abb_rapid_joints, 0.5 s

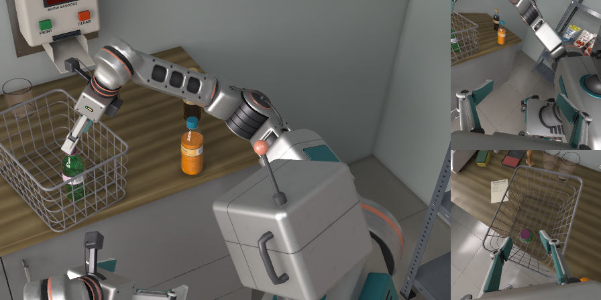R joints 136 26 -73 65 -140 121 -11, 801 -228 210, 45 6 -89, 14 -99 0, 70. L joints 106 34 -28 117 -93 109 -30, 436 79 244, -14 -80 -58, -99 7 14, 144. Torso joints 122. Camera 14 744 1243, 29 -69 -66, -91 -42 4
T_ROB_R: MoveAbsJ [135.6,25.8,-73.0,64.8,-140.2,121.2,-11.0], vmax, fine, tool0;
T_ROB_R: g_MoveTo 69.5;
T_ROB_L: MoveAbsJ [106.3,33.6,-27.6,116.7,-92.8,108.8,-29.6], vmax, fine, tool0;
T_ROB_L: g_MoveTo 144.0;
Set_torso [122.2];

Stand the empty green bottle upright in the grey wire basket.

T_ROB_R: MoveAbsJ [144.6,25.3,-76.0,61.8,-137.9,128.1,-15.9], vmax, fine, tool0;
